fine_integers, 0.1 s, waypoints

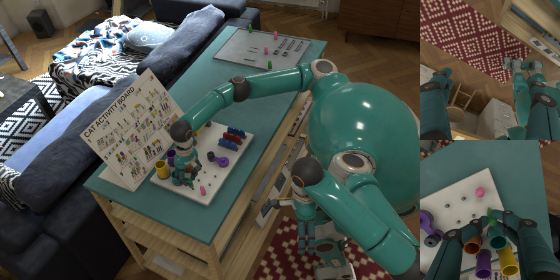R 600 102 882, 5 5 -100, 75 66 7, 4, tips 0 -10 144, 12 10 146, -12 12 146. L 241 378 1007, 0 0 -100, 0 -100 0, 126, tips 0 75 145, 12 -74 147, -12 -74 147. Base. Camera 342 900 1923, 13 -68 -72, -99 -4 -14
59986,10191,88159,12740,28400,995,383,0,-975,14449,1152,1047,14582,-1152,1188,14576,24134,37798,100731,31409,1,34,12610,0,7513,14545,1152,-7403,14656,-1152,-7404,14655,0,0,0

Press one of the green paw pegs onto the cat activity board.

59786,10183,87559,12723,28387,947,0,0,937,13444,1151,-640,13787,-1152,-591,13780,24110,37770,100656,31410,3,32,12610,0,7514,14545,1151,-7403,14656,-1151,-7404,14656,4,33,0
